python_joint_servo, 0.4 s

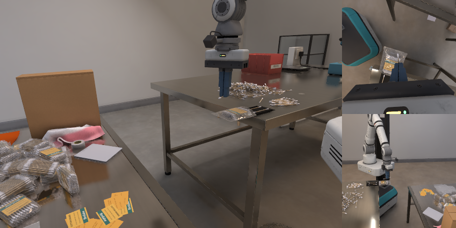R joints -65 26 113 0 40 87, 260 437 695, 0 1 -100, 37 93 1, 1. Torso joints 261. Camera -373 421 838, 91 26 -31, 27 -96 -4
arm.servo_j([-1.141, 0.454, 1.977, 0.004, 0.703, 1.519])
arm.gripper.move(0.001)
torso.move(0.261)

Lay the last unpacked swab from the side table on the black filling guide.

arm.servo_j([-0.974, 0.384, 2.092, -0.013, 0.665, 1.670])
arm.gripper.move(0.000)
